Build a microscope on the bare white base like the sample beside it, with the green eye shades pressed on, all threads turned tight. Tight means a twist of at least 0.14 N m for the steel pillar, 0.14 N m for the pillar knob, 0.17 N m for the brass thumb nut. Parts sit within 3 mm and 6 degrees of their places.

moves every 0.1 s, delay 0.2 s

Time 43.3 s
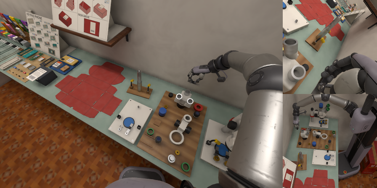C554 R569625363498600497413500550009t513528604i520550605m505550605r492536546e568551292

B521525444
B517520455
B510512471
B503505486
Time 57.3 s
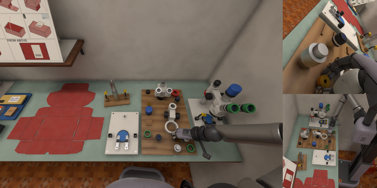C554 R546666294500600500405500533023t513521604i520557605m505556605r492534555e599560263

Rt500504500i500496500m500495500
Rt500499500i500496500m501500500
Rt500504499i499499500m500499499
Rt501511497i499497499m500496498r500500499
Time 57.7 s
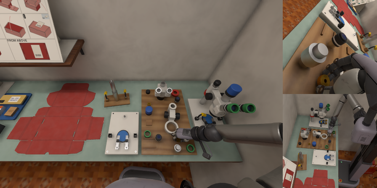C554 R546666294500600500405500533018t513523605i520554605m505553606r492534555e599560263

Rt501517495i499495498m499493497r500500497
Rt501513496i499495498m500494498
Ri499494498
Rr500500498
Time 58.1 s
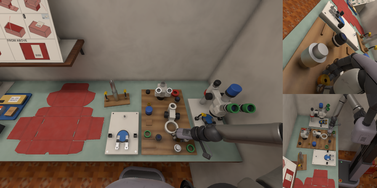C554 R546666294500600500405500533016t513525604i520554605m505553605r492534553e599560263

Rm500493498r500500498
hold
Rt500512496m499493497r500500498
Ri499493498r500500498
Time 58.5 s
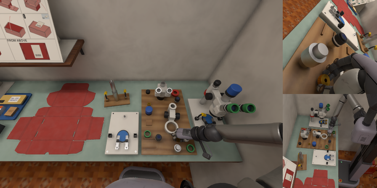C554 R546666294500600500405500533016t513525604i520554605m505553605r492534551e599560263

Rt501513496
R499494500500499500500t501514496m500493497r500501498
R499483500500497500500
R497474499500492500500
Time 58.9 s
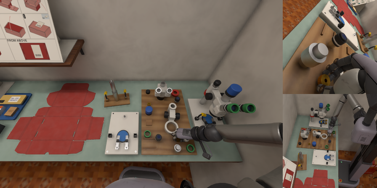C554 R546666294500600500405500532015t513525604i520553605m505552605r492534548e599560263

R495468499500485500500t500515496i499493498r500501499e486466506
R492467499500480499500e482465510
R488468499500478499500m500492497e480467511
R483471498500477500500t501516495r500501500e480472511
